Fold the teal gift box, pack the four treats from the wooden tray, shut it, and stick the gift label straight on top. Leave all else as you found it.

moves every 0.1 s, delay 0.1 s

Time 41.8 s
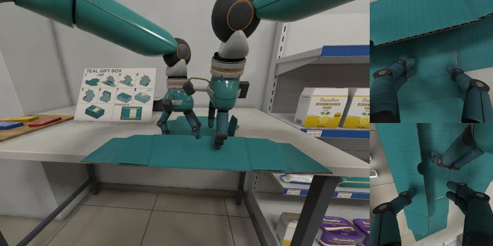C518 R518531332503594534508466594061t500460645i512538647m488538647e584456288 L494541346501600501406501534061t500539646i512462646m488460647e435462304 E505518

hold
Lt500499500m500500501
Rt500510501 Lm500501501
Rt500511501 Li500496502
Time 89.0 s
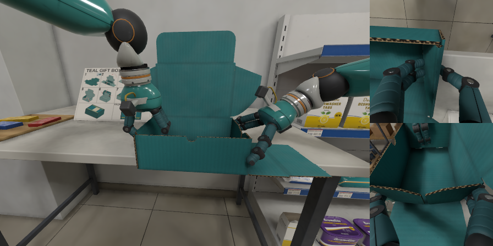C518 R529537331420561503503499600126t500406634i512574645m488572646e613479267 L476536330507599515401506509020t500518644i512480646m488481646e406452296 E505518

Lt500490497i500509498m500510498
R501502499 L498502500t500489496m500511497
R502505496499499499500i500481506m500486504 L497504500499500499500t500489496i500510497m500512496
R503506495498499498500 L496505500t500488496i500511497m500513496
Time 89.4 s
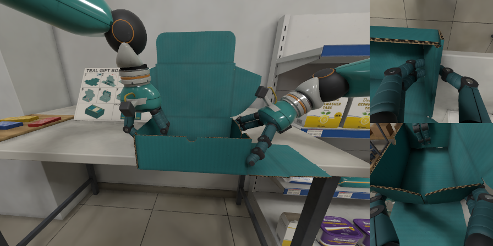C518 R529537331421561503503499600126t500407634i512575644m488572646e613479267 L476536330508599515401506509017t500516643i512481646m488482646e405453296 E505518

Li500512496m500514495
Lt500489496i500513496m500515495
R502506497
Lt500488495i500514495m500516494
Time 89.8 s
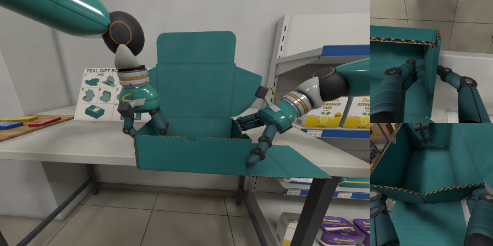C518 R530538330422562502502500600126t500414639i512567647m488567648e614479267 L475536330508599515401507509015t500515643i512483646m488483646e405453296 E505518

Rt500529511i500492502m500481502 Lt500486494
Rt500519507i500500501m500488500 L500502499500500498500
Rt500510504i500504500m500494499 L500501499500500495500t500485493m500516494
Rt500502501i500503500m500497499 L500501500499500494500
